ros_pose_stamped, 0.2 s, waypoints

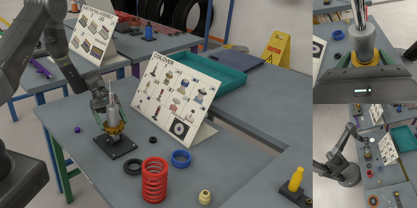R 474 -184 105, -55 -68 -50, -78 62 1, 85. Base. Camera -266 -629 724, 80 29 -52, 35 -94 2
pose: {position: {x: 0.4736, y: -0.1842, z: 0.1051}, orientation: {x: 0.376, y: -0.779, z: 0.215, w: 0.454}}
gripper: {position: 0.0852}
base: {forward: 0.0000, left: 0.0000, turn_left: 0.000}

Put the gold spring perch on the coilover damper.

pose: {position: {x: 0.4760, y: -0.1853, z: 0.1045}, orientation: {x: 0.240, y: -0.832, z: 0.140, w: 0.480}}
gripper: {position: 0.0752}
